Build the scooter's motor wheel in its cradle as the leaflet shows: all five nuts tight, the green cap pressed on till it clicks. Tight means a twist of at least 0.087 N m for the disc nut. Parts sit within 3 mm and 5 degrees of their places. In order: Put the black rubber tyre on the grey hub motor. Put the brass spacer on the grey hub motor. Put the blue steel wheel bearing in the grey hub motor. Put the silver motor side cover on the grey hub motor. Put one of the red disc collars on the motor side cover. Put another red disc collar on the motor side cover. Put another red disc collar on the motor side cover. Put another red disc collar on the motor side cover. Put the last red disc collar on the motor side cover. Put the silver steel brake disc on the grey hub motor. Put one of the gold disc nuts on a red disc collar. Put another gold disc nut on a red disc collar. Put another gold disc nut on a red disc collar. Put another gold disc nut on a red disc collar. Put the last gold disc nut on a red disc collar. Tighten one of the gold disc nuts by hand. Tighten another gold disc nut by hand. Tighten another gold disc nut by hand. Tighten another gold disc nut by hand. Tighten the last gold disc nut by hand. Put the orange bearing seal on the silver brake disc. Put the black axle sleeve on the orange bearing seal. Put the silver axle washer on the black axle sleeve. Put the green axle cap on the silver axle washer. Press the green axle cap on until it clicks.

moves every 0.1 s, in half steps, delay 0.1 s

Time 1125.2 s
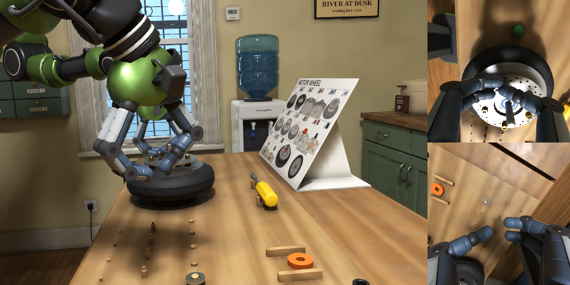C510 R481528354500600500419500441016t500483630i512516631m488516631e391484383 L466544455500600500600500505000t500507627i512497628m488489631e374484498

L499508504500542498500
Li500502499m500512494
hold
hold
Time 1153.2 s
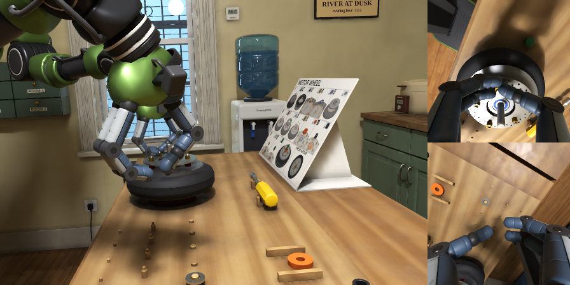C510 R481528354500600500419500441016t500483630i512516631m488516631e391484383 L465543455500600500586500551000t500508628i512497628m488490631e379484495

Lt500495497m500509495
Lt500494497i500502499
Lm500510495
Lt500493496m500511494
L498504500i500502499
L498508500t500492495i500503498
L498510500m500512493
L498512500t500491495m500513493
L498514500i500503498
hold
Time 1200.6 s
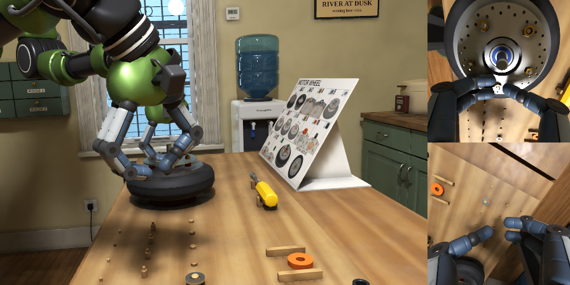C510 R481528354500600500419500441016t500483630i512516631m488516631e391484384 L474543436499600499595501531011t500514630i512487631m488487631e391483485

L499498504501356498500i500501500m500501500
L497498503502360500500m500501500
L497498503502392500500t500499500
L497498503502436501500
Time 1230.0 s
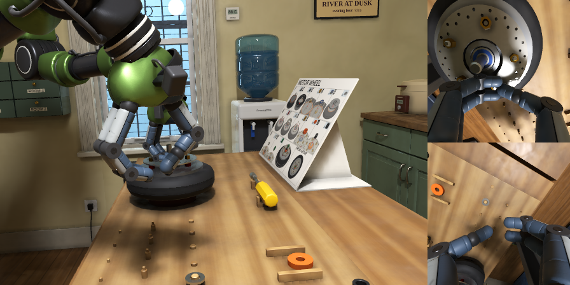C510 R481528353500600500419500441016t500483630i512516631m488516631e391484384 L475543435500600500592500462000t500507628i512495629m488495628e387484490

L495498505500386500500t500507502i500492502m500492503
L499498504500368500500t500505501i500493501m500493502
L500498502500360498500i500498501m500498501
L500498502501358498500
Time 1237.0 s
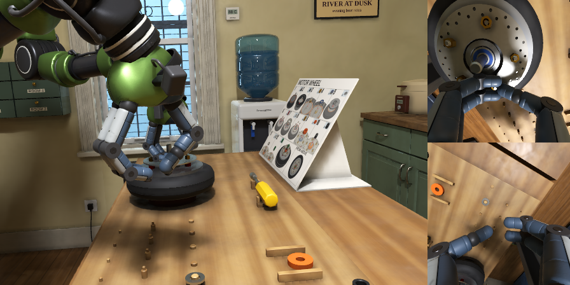C510 R481528353500600500419500441016t500483630i512516631m488516631e391484384 L475544435500600500592500460000t500506627i512495629m488496628e387484490

L495498503t500496498i500502499m500501500
L495494503500494500500t500501500i500498500m500496501
L495494503500460502500t500506501i500493501m500492502
L495496505500420502500t500507501i500492501m500491502
L495498505500386500500t500506502i500492502m500492503
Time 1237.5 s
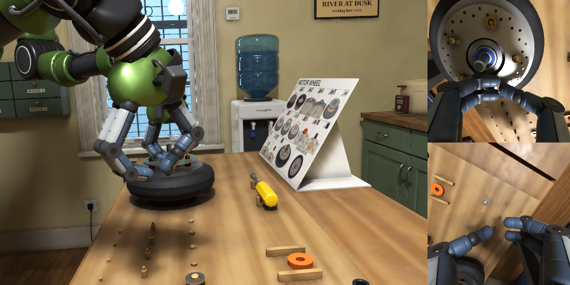C510 R481528354500600500419500441016t500483630i512516631m488516631e391484384 L475543435499600500597501477003t500511628i512491630m488491630e387484489

L499498504500368498500t500503501i500496501m500496501
L501498504501360498500
L500498502501358498500i500501500
L499498502502358500500i500501500
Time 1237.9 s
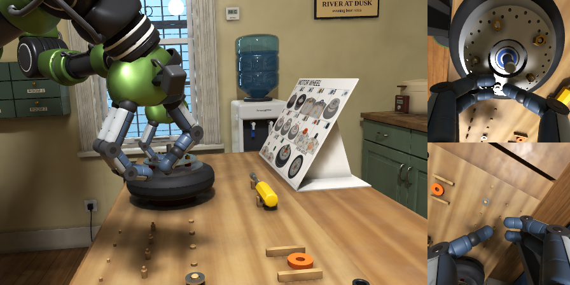C510 R481528354500600500419500441016t500483630i512516631m488516631e391484384 L474543436499600499587501549010t500514629i512487631m488487631e393482483

L497496503502360500500m500501500
L497496505502392500500
L497496505502436500500
hold
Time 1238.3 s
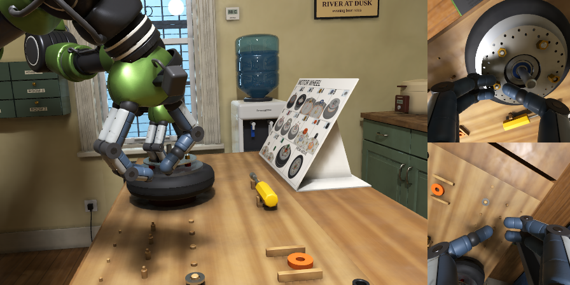C510 R481528353500600500419500441016t500483630i512516631m488516631e391484384 L474543436500600499540500592009t500514629i512488630m488488631e401479476

hold
hold
L498500500
hold
Lt500495500i500505500m500505500
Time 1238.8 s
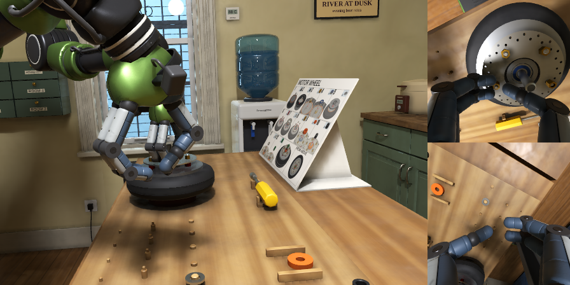C510 R481528354500600500419500441016t500483630i512516631m488516631e391484384 L474543436500600500537500593009t500514629i512488630m488488631e402479475

L498500500
L498502500t500495500i500505500m500505500
Lt500495500i500502500m500505500
L498502500t500498499i500501499m500501499
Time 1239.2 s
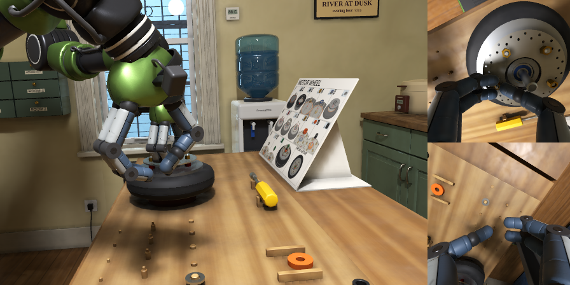C510 R481528353500600500419500441016t500483630i512516631m488516631e391484384 L474543436500600500537500593000t500509630i512492631m488493631e402479475

L498504500t500497497i500503498m500501498
L498506500500516500500t500494495i500505497m500503497
L498504499500558500500i500505497
L498502499500600500500t500494497i500505498
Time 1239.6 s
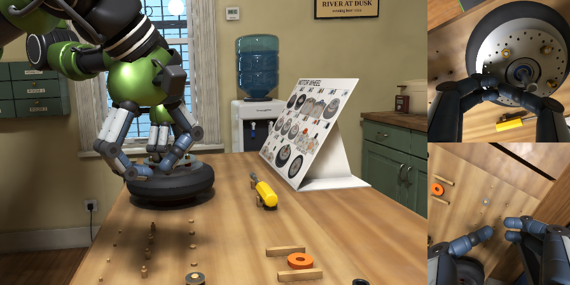C510 R481528354500600500419500441016t500483630i512516631m488516631e391484384 L475544436500600500541500591000t500508628i512493630m488495629e401479476

L498502499500628500500m500502499
L498502499500640500500
L497502497500642498500
L497502497500642498500
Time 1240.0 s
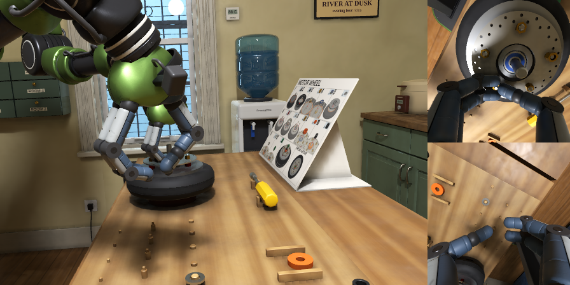C510 R481528354500600500419500441016t500483630i512516631m488516631e391484384 L475544436498600500589502545000t500507628i512494629m488496628e392482484

L495502497499638496500
L498502499499626496500
L498500499497588497500
L498500500497548497500
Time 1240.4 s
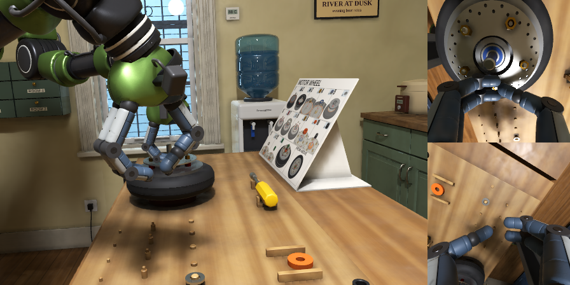C510 R481528354500600500419500441016t500483630i512516631m488516631e391484384 L475544435499600501596502473000t500507628i512494629m488497628e387483489

hold
L496502501t500497499i500503499m500500501
Lt500499500i500501500m500498502
Li500500501
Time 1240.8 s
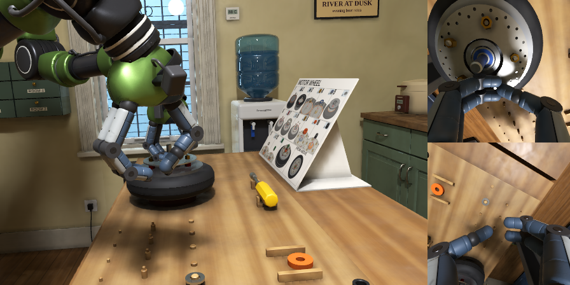C510 R481528354500600500419500441016t500483630i512516631m488516631e391484383 L475543435500600500592500460000t500506628i512495629m488497628e387484490

L494502501t500501500i500499501m500497502
L494498501t500504500i500495501m500493502
L494496501t500508502i500491502m500489503
Lt500508502i500490502m500489503
Lt500506501i500490502m500492502
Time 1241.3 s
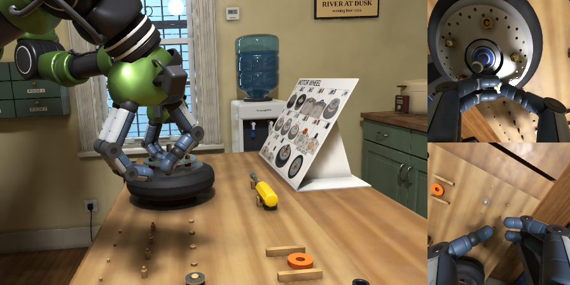C510 R481528354500600500419500441016t500483630i512516631m488516631e391484384 L475543435500600500592500460008t500513629i512489630m488488630e386484490

Li500495501m500497501
Li500499500m500499500
hold
hold
L499498502500470500500
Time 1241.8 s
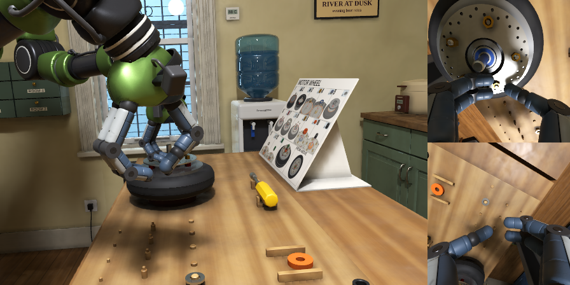C510 R481528354500600500419500441016t500483630i512516631m488516631e391484384 L475543435500600500592500460014t500516630i512485631m488485631e386484490

L499498504500438500500
L499498504500412500500
L499498502502404500500
L499498502502402500500
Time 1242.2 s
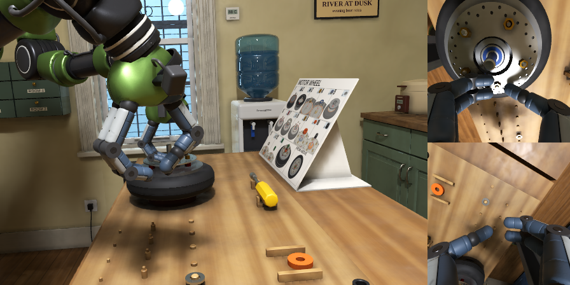C510 R481528354500600500419500441016t500483630i512516631m488516631e391484384 L475543436499600500600501498014t500516630i512485631m488485631e388483488

L499498502502400500500
L499498502500400498500
L499498502501404498500
L495498505502432500500
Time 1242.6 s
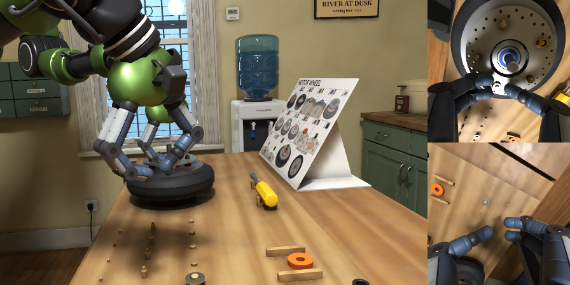C510 R481528353500600500419500441016t500483630i512516631m488516631e391484384 L475543436500600499586501552014t500516630i512485631m488485631e393482483

L493498504502462500500
L491498506
L489500507
hold
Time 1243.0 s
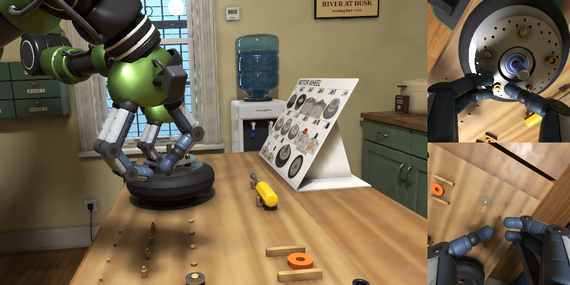C510 R481528353500600500419500441016t500483630i512516631m488516631e391484384 L474543436500600500576500565014t500516630i512485631m488485631e395481481

hold
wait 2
Lt500495500i500505500m500505500
hold
Lt500495500i500505500m500505500
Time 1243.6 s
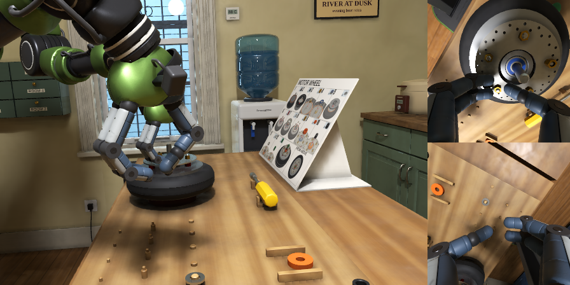C510 R481528353500600500419500441016t500483630i512516631m488516631e391484384 L473543437500600500576500565010t500514630i512487631m488487631e394482481

Lt500495500i500505500m500501500
Lt500495500i500505500
Lt500501500i500505500
Lt500497497i500502498m500504498
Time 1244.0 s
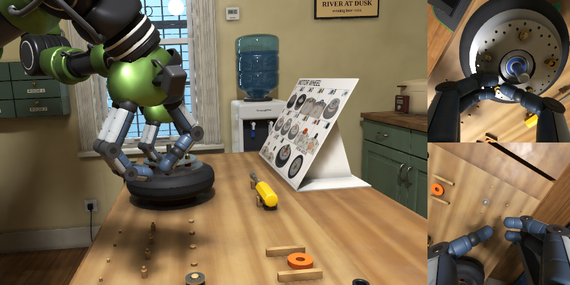C510 R481528354500600500419500441016t500483630i512516631m488516631e391484384 L473543437500600500576500565002t500510630i512493631m488488631e394482481

Lt500490493i500505496m500509495
Lt500485489i500508494m500513493
Lt500491494i500505497m500511494
Lt500492496
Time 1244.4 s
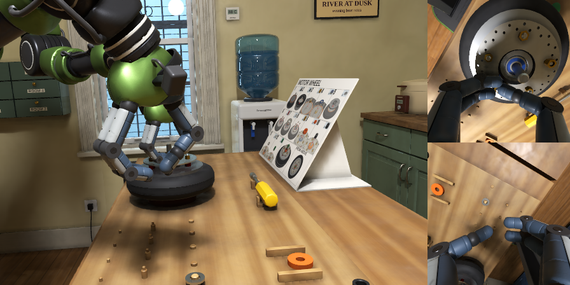C510 R481528354500600500419500441016t500483630i512516631m488516631e391484384 L473543437500600500576500565000t500507627i512498627m488489631e394482481

Lm500512493
Lt500491495i500503498m500513492
L496502501m500514492
L496506501t500490494i500504498
L496510501m500515491
L496512501500504500500
L499512502500524500500t500489493i500504497
L499512502500548500500i500505497m500516490
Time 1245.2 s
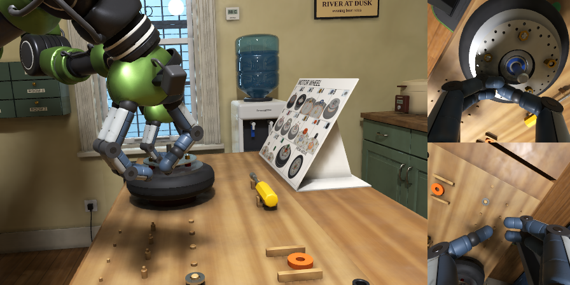C510 R481528354500600500419500441016t500483630i512516631m488516631e391484384 L473543437500600500577500564000t500507627i512499627m488488631e394482482

L499512502500566500500
L499512502500574500500i500505497m500517490
L499512502500578500500
L499512502500578500500t500488493m500518488
